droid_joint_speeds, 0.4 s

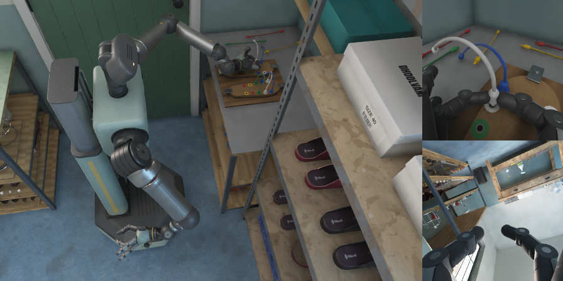R joints 37 29 -137 69 -69 41 -126, -78 -310 483, -99 9 -7, -11 -95 30, 22, tips 0 -21 145, 23 103 129, 0 19 147, -23 103 129. L joints 80 57 -94 101 -32 -69 -143, 725 402 834, 81 47 -36, 49 -87 -4, 6, tips 0 14 129, 23 -78 145, 0 -10 132, -23 -78 145. Torso joints 551. Base. Camera 199 -842 2089, 13 52 -84, 98 -18 4

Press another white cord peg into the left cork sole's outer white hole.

[0.00, 0.00, 0.00, 0.00, 0.00, 0.00, 0.00, 0.82, 0.000, 0.000, 0.000, 0.000, 0.000, 0.000, 0.000, 0.000, 0.000, 0.000, 0.000, 0.000, 0.01, -0.01, -0.08, -0.01, 0.10, -0.01, -0.02, 1.00, 0.000, 0.000, 0.000, 0.000, 0.000, 0.000, 0.000, 0.000, 0.000, 0.000, 0.000, 0.000, 0.000, 0.000, 0.000, 0.000]
